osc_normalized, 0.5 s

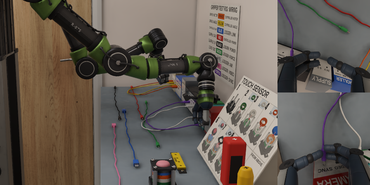R 673 -140 45, -12 16 -98, -10 98 18, 2, tips 0 -10 126, 12 8 130, -12 11 131. L 572 311 112, 25 1 -97, -33 94 -7, 15, tips 0 16 129, 12 -16 131, -12 -16 131. Base. Camera 377 -1596 527, 4 97 -23, 100 -4 1

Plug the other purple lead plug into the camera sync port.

[0.026, 0.000, 0.000, 0.000, 0.000, 0.000, 1.00, 0.000, 0.000, 0.000, 0.000, 0.000, 0.000, 0.000, 0.000, 0.000, 0.000, 0.000, 0.000, 0.000, 0.000, 0.000, 0.76, 0.000, 0.000, 0.000, 0.000, 0.000, 0.000, 0.000, 0.000, 0.000, 0.000, 0.000, 0.000]
